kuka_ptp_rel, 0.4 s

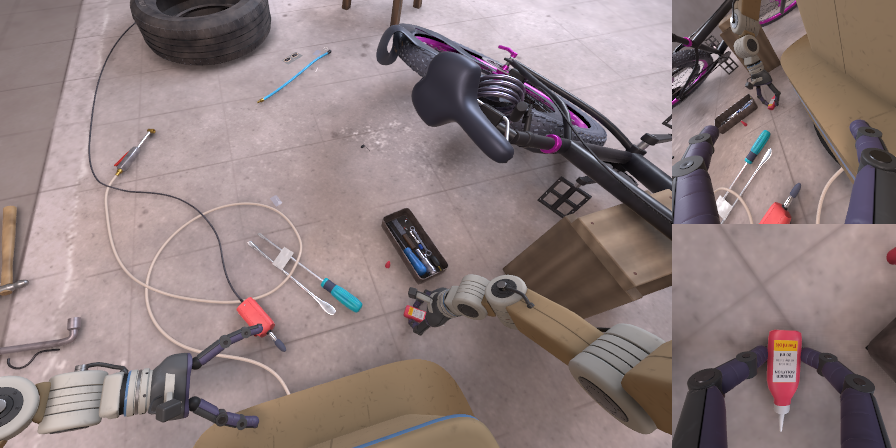R joints 27 18 -19 51 -30 -28 78, 358 -277 17, 18 23 -96, 79 -61 0, 29, tips 0 -23 146, 0 23 147. L joints 28 38 -34 93 -62 12 66, 293 103 266, -8 -90 -42, -88 27 -40, 126, tips 0 75 146, 0 -74 147. Torso joints 13. Camera 209 -18 852, 48 -14 -86, -27 -96 0

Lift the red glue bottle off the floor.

R: PTP_REL {A1 -2.98, A2 3.00, A3 1.36, A4 11.62, A5 -5.66, A6 -5.94, A7 3.04}
R: GRIP(14.0)
